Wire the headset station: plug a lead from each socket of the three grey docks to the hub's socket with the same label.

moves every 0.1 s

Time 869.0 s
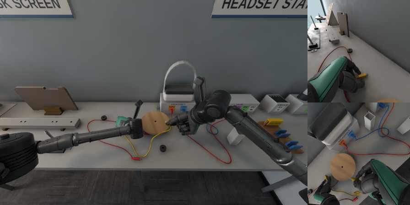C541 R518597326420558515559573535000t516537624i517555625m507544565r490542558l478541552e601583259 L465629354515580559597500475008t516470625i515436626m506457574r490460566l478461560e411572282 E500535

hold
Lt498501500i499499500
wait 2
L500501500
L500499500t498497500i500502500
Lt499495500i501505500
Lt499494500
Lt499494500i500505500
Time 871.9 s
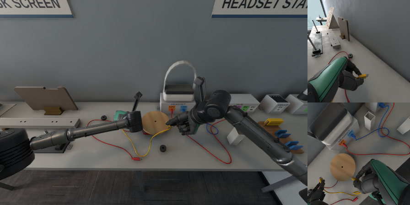C541 R518597326420558515559573535000t517536624i516555625m507544566r490542558l478540553e601583259 L465618354515580558597500475000t515463624i516444625m506455563r490457556l478458551e409569282 E500535

R504493501499502503500 L500487496500499498500
R506489501499503505500 L499478493499499496500e492491500
R509485502499504506500 L499472491498499495500
R510482503499505507500 L500468490498500494500t502485495i502514495
R510480503499505508500 L501467490498500492500
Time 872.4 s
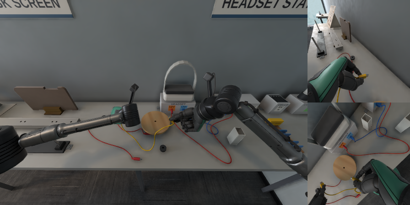C541 R521591327416551519554579530000t517537624i516555625m507545565r490542558l479541552e603582257 L465607350520580557597493476000t515462624i516444625m506455563r490457556l478458551e405566281 E500535

R510479504499505508500 L501467490497500490500
R511479504498505508500 L501467490496501488500t502487495e487488496
R511479505498505507500 L502466490496501487500t502488496i502513495e487487495
R511479505499505507500 L502465490496501487500t502489496i502512496
R511478505499505507500 L503466490496502487500i502511496
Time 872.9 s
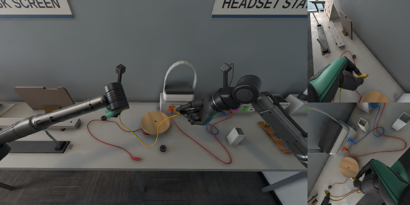C541 R526580329412540525546586524000t517537624i516555625m507545565r490542558l479541552e605581256 L467590345536577552593472477000t516462624i516443625m506455563r490457556l478458551e399561279 E500535

R512480505499505507500 L504469491496502487500t502490496
R513480505499505507500t500506498i501493498 L505470493496502486500
R513482505499505507500 L508472494495501486500
R514483505499504506500 L510475495495501486500t502486496i502513495
R514485506499504506500 L512478497495501486500t502486495i502514494e499495502
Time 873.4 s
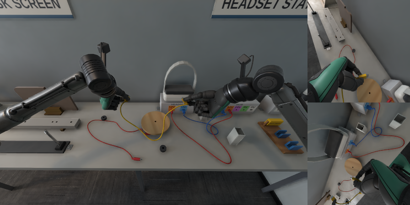C541 R533570332410530532537591519000t517536624i516555625m507544565r490542558l479541552e607580254 L471576341555570545583449477000t516463624i516444625m506455563r490457556l478458551e396559278 E500535

R515486506499504505500 L513480499495502485500t502485495
R516488506499503505500 L514482500495502485500
R517489506500503504500 L517484501495502484500
R517491506500503504500 L519487502494501484500
R517491506499503504500 L520488503494501484500
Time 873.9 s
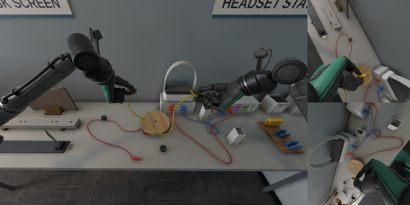C541 R541564335410523537531594516000t517536624i516555625m507544565r490542558l479541552e608579253 L479566341573557538566427481000t516463624i516444625m506455563r490457556l478458551e398558279 E500535

R518491506499503504500 L519489503495501484500
R518491506499502504500 L520489503495501484500
R517491506500502504500 L520489503495501484500
R517490506500503504500 L520488503494502484500
R517491506500503503500 L519489503494502485500
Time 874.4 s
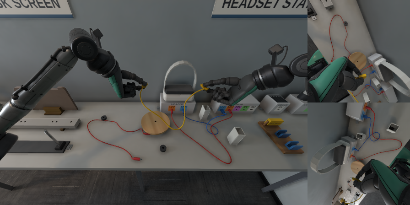C541 R549559338410517541525596513000t517536624i516555625m507544565r490542558l479541552e610578252 L490560342587538532543411488000t516463624i516444625m506455563r490457556l478458551e402562281 E500535

R517492506499503503500 L519489502495501485500
R514493505499502503500 L517491501496501487500
R510494503 L511493501497501491500
R505496501500501501500 L507496501498501495500
hold
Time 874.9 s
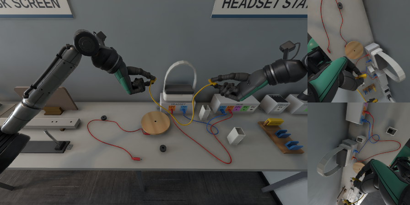C541 R555556340411514543521597512000t517536624i516555625m507544565r490542558l479541552e610577252 L497555343593523528526404494000t516463624i516444625m506455563r490457556l478458551e406565282 E500535

R500500500
hold
hold
hold
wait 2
B500499500
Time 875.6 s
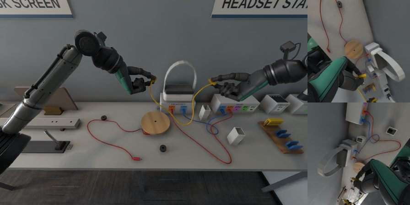C541 R556556341411514544521597512000t517536624i516555625m507544565r490542558l479541552e610577252 L497555343593523528525403494000t516463624i516444625m506455563r490457556l478458551e406565282 E500535

B500494500
B500487500
B500480500
B500473500
R503500500 B500467500
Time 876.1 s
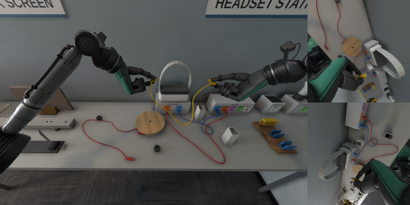C541 R556556341411514544521597512000t517536624i516555625m507544565r490542558l479541552e609577252 L497555343593523528525403494000t516463624i516444625m506455563r490457556l478458551e405565282 E500535

Rt499507498 B500460500
B499455499
B499450499
B500446500
B500442500
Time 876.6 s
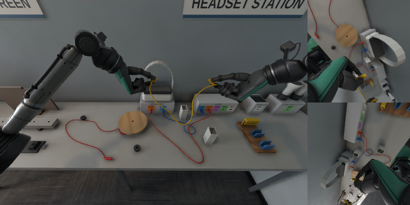C541 R556556341411514544521597512000t515537624i516555625m507544565r490542558l479541552e608577252 L497555343593523528525403494000t516463624i516444625m506455563r490457556l478458551e403565283 E500535

B500439500
B499436499
B500435500
Rt502506499 B500434500
B500434500
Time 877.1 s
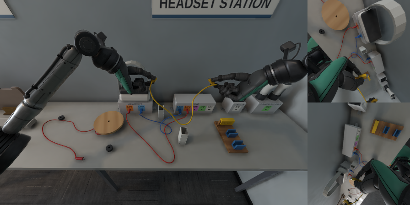C541 R556556341411514544521597512000t516536624i516555625m507544565r490542558l479541552e607577252 L497555343593523528526403494000t516463624i516444625m506455563r490457556l478458551e403565283 E500535

B499434499
B499436499
Rt501505498i501495498 B500438499
Ri501495499m500500501r500500501l500500501 B500441500
Ri501496499l500499501 B500445500
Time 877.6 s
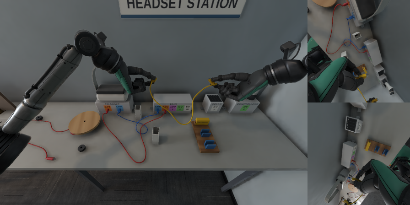C541 R555556341411514544521597512000t516536624i516555625m507544565r490542558l479541553e607577252 L497555343593523528526404494000t516463624i516444625m506455563r490457556l478458551e403565283 E500535

Ri501495499m500500502 B499449500
Ri501494498m500500501 B500454500
B500459500
B500466500
B499472499
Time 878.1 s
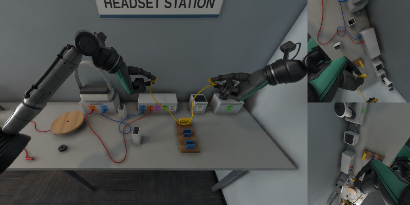C541 R555556341411514543521597512000t516536624i517555625m507544566r490542559l478540553e610577252 L497555343593523528526404494000t516463624i516444625m506455563r490457556l478458551e406565282 E500535

B500479500
B500486500
B500493500
hold
hold
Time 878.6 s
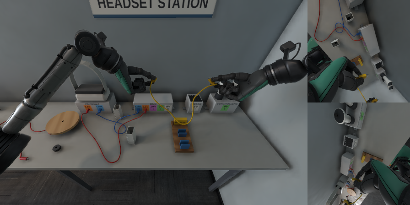C541 R556556341411514543521597512000t516536624i517555625m507544566r490542559l478540553e610577252 L497555343593523528526404494000t516463624i516444625m506455563r490457556l478458551e406565282 E500535

hold
hold
hold
R502502502 L504502501500499499500
R503504504499501501500 L507504503500497498500
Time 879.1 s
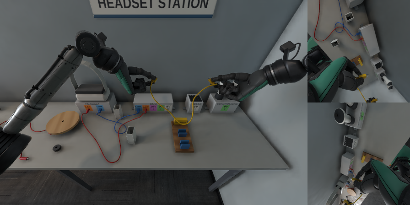C541 R556556341411514544521597512000t516536624i517555625m507544566r490542559l478540553e610577252 L498556344593522529525403494000t516463624i516444625m506455563r490457556l478458551e406566283 E500535

R506508508497502502500 L513508505500494497500
R509511511496503503500 L519511507500492496500
R511513513495504504500 L524514509500490495500
R511514514495504504500 L525514510500489494500e525524500
R510515514496504503500 L524516509500490494500e540538495
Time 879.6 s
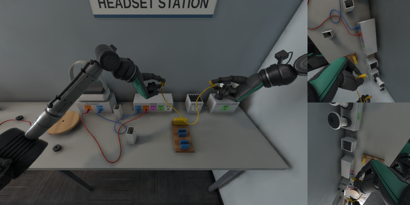C541 R561562347413512547515599503000t516536624i517555625m507544566r490542559l478540553e609578253 L508562348589515543518402498000t516463624i516444625m506455563r490457556l478458551e413571283 E500535

R509518513496504503500 L522517508500490494500e547544490
R507521511496504503500 L519520508500491495500e541537486
R506524510497503503500 L517524507500492496500e531529485
R504527509498503502500 L514528507500493496500e520522484
R503531509498502501500 L510532506500494497500e512519483
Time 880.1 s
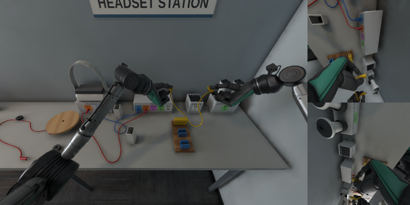C541 R564574353415511551511599497000t516536624i517555625m507544566r490542559l478540553e607581253 L517574353584508554510400500000t516463624i516444625m506455563r490457556l478458551e431588277 E500535

R501534507498502501500 L507535504500495498500
R500536507498502501500 L505538503500497498500
R499539505498502501500 L504539503500497498500
R499538506 L503540504500497498500
R498540505499501501500 L504540504500497499500
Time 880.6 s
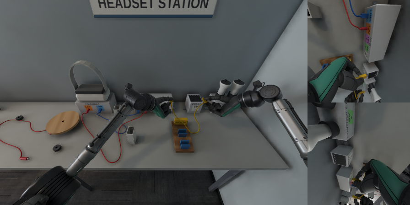C541 R564591356416511553509599495000t516536624i517555625m507544566r490542559l478540553e603586250 L519591355581506559507400500000t516463624i516444625m506455563r490457556l478458551e433596268 E500535

R499540506499501501500 L504540503500498499500e501509488
R499539505499501501500 L503538503500498499500e500507489
R499537505499501500500 L502538503500498499500e501507489
R498534504499501500500t501506499 L502534504500498499500e503506491
R499531504499501500500t501505499i500495498 L502532503e503505493
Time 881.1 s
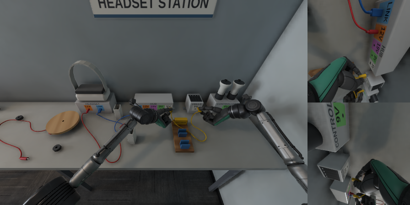C541 R563611359416510554508599493000t516536624i517555625m507544566r490542559l478540553e599590250 L520612357579504562505400501000t516463624i516444625m506455563r490457556l478458551e434599263 E500535

R500527504 L501527503500499500500e503503495
R500523504 L500523503e502502496
R500516503i501496499r500500501 L499517502e502501498
R499510501m500500501l500500501 L500511502e501500499
R500504500
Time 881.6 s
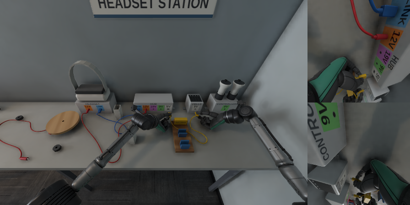C541 R563620361416510554507599492000t516536624i516555625m507544567r490542559l478540554e596592251 L520621358578504562505400501000t516463624i516444625m506455563r490457556l478458551e435601261 E500535

Rt500504499 L500501500
hold
Rr500499501
hold
R500500500
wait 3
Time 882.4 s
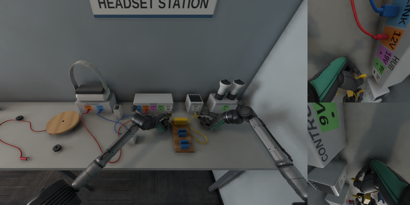C541 R563621361416511554508599492000t516536624i517555626m507544567r490541561l478540554e596592251 L520621358578505562505400501000t516463624i516444625m506455563r490457556l478458551e435601261 E500535

L499500502t502484494i503516493
L499500504t502483494i503517493
L498501508500500499500
L498501510
L497501510
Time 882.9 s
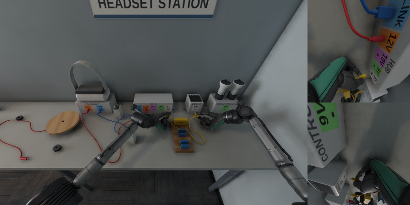C541 R563621361416511554508599492000t516536624i517555626m507544567r490541561l478540554e596592251 L520622361578504562504400501000t516462624i516444625m506455563r490457556l478458551e436600263 E500535

L498500507500499500500
hold
hold
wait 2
Lt502484495i503516494
hold
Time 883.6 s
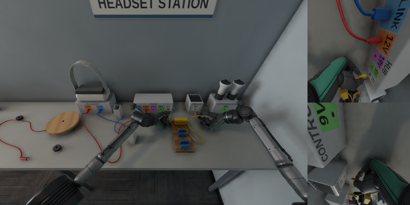C541 R563621361416511554508599492000t516536624i517555626m507544567r490541561l478540554e596592251 L519622363578504563504400501000t516462624i516444625m506455563r490457556l478458551e436599264 E500535

hold
Lt502487495i502514494
Lt501490496i501512495
Lt501492497i501510496
Li501509497
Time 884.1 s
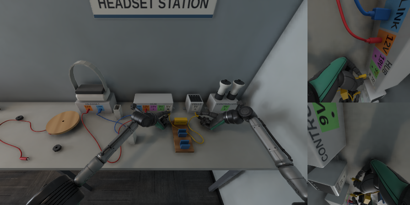C541 R563621361416511554508599492000t516536624i517555626m507544567r490541561l478540554e596592251 L519622363578504563504400501000t516463624i516444625m506455563r490457556l478458551e436599264 E500535

L500500501499501499500t502486495i502513495
L499500503498501498500t502484494i502514494
L499500505498501498500i503515494
L500500505
L500500504500500499500t502483494i503516493
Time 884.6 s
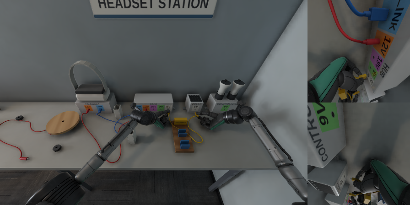C541 R563621361416511554508599492000t516536624i517555626m507544567r490541561l478540554e596592251 L519622364579504562502400503000t516463624i517444625m506455563r490457556l478458551e437599265 E500535

L500500503i502517493
hold
Lt503483494
L500499501
hold
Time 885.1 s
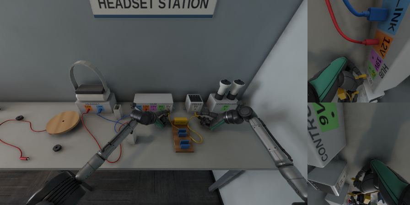C541 R563621361416511554508599492000t516536624i517555626m507544567r490541561l478540554e596592251 L519622365579503562502400503000t515462624i516444625m506455563r490457556l478458551e437598265 E500535

Lt503484495i503516494
hold
hold
Lt503487495i502514494
Lt503490496i502512495
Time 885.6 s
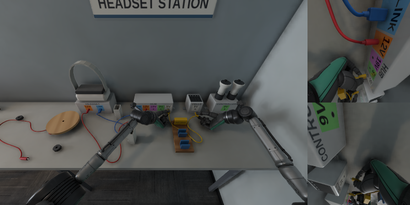C541 R563621361416511554508599492000t516536624i517555626m507544567r490541561l478540554e596592251 L519622365579503562502400503000t515463624i516444625m506455563r490457556l478458551e437598266 E500535

Lt502492498i501509497
L501499502t502490497i501509497
L501498503t503484494i502515494m500500501l500500501
L501497505t505475489i505524488r500500501
L501496507t505472487i506529485
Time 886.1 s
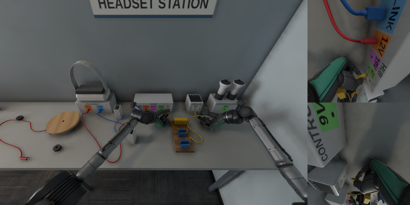C541 R563621361416511554508599492000t516536624i517555626m507544567r490541561l478540554e596592251 L519622366579503562502400503000t516462624i516444625m506455563r490457556l478458551e437598266 E500535

L502495509t505472487l501500500
L502495510r500499499
L501495512m500500499
L501495513
Lt504472486
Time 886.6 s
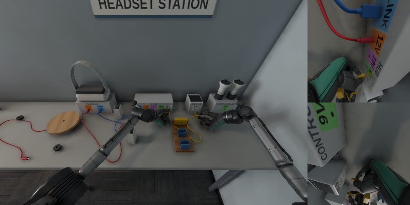C541 R563621361416511554508599492000t516536624i517555626m507544567r490541561l478540554e596592252 L520621368579504561502400504000t514461623i516443625m506455563r490457556l478458551e439597269 E500535

L501495511
hold
L501495510
hold
hold
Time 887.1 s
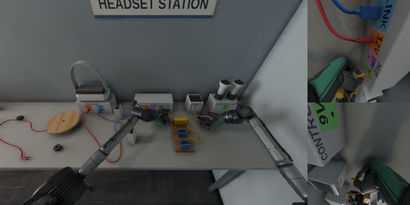C541 R563621361416511554508599492000t516536624i517555626m507544567r490541561l478540554e596592252 L520621368579504561502400504000t514459623i516442625m506455563r490457556l478458551e439597269 E500535

L501495509
L501496508
L501497506
L501498503
L501498501
L500499499
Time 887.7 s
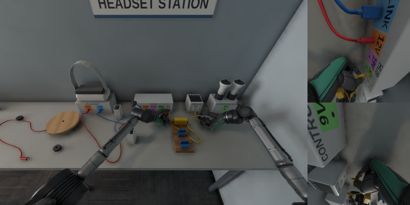C541 R563621361416511554508599492000t516536624i517555626m507544567r490541561l478540554e596592251 L519621367579504562502400503000t515460623i516442625m506455563r490457556l478458551e438597267 E500535

L500499499
L500499499
hold
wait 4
L500499500t504467482i508536480
L500499501t504465480i508537478
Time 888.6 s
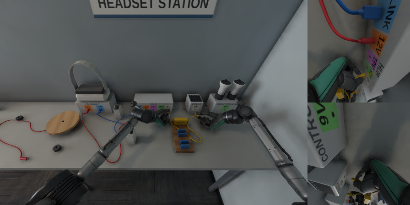C541 R563621361416511554508599492000t516536624i517555626m507544567r490541561l478540554e596592251 L519621367579503562502400503000t515460623i516443625m506455562r490457556l478458551e438598267 E500535

L500500504
L500499506
L500498508e500495508
L501497510
L501497510
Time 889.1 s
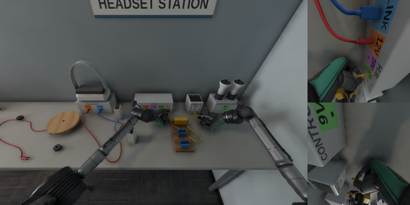C541 R563621361417511554508599492000t516536624i517555626m507544567r490541561l478540554e596592251 L519622368579504561502400504000t513459623i516442625m506455562r490457556l478458551e438597269 E500535

L501497510
hold
hold
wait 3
L501496509
L500496509
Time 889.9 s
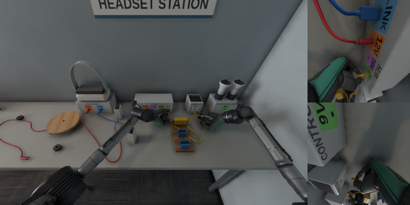C541 R563621361416511554508599492000t516536624i517555626m507544567r490541561l478540554e596592252 L519622368579504561502400504000t512458622i516442626m506455562r490457556l478458551e438597269 E500535

L499496510
L500496511
hold
L500496511
hold
hold
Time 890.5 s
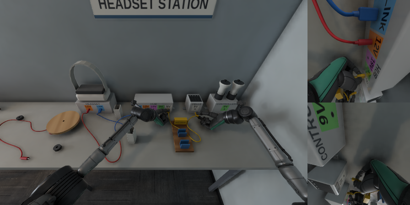C541 R563621361416510554508599492000t516536624i517555626m507544567r490541561l478540554e596592252 L519622369579504561502400504000t512458622i516441626m506455562r490457556l478458551e438596270 E500535

R500501502
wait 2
L500496510t508469483i508537479
L500496509t507471485i507535481
L500497507t507472486i507534482
L500497504t507473486
L500497502t507473487i507533483
L500498500t506473487i507532484
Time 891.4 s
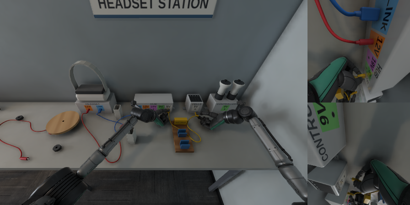C541 R563621361416511554508599492000t516536624i517555626m507544567r490541561l478540554e596592251 L519622368579504561502400504000t513459623i516442626m506455562r490457556l478458551e438597268 E500535

L500498500
L500498499t504473487i506531484
hold
hold
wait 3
R501500503502501501500
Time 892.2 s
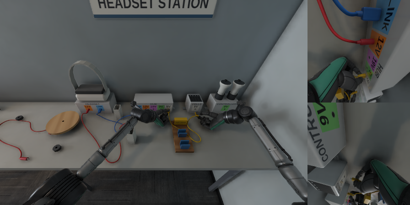C541 R563621361416511554508599492000t516536624i517555626m507544567r490541561l478540554e596592251 L519621367579503562502400503000t514459623i516442626m506455562r490457556l478458551e437597267 E500535

R502500506504501501500
R503500508505502502500
R502500508505502502500
hold
hold
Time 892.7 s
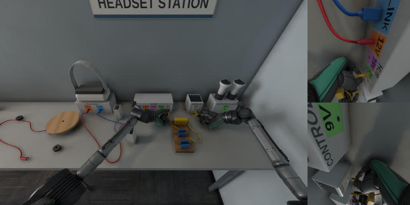C541 R564621364418505556505600499000t516536624i517555626m507544567r490541561l478540554e594593251 L519621367579503562502400503000t514459623i516442626m506455562r490457556l478458551e437597267 E500535

Lt502474487
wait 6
R500499499
hold
hold
hold
R500499501
R500499502
R500499503 Lt501474486
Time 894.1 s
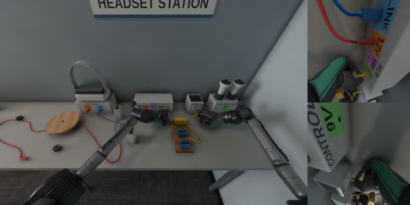C541 R564621364418505556505600499000t516536624i517555626m507544567r490541561l478540554e594593252 L519621367579503562502400503000t514459623i516442626m506455562r490457556l478458551e437597267 E500535

R499499504
R499499505
R500499504
R500499503
hold
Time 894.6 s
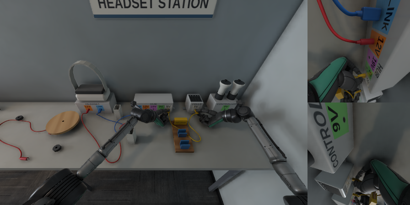C541 R564621366418505556505600499000t516536624i517555626m507544567r490541561l478540554e593593254 L519621367579503562502400503000t514459623i516442626m506455562r490457556l478458551e437597267 E500535

hold
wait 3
Rt502505498l501500500
Rt502506498i500494498r500501499
Rm500500499 Lt500474487
Rt501508498i501491497m500500498r500501498l500501499
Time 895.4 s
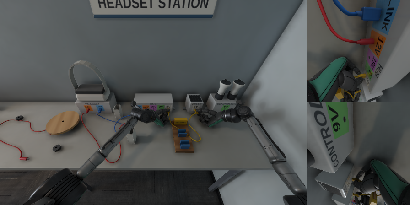C541 R564621366418505556505600499000t516537624i516555625m507544567r490542560l479540554e593593254 L519621367579503562502400503000t514459623i516442626m506455562r490457556l478458551e437597267 E500535

Rt502510497i502490496m500500497r500501497l500501498
R500499501m500500497
R499498502r499501498l500501498
R498497503t503517494i503483493r499500499l500500499
R498496504t504527488i505474487
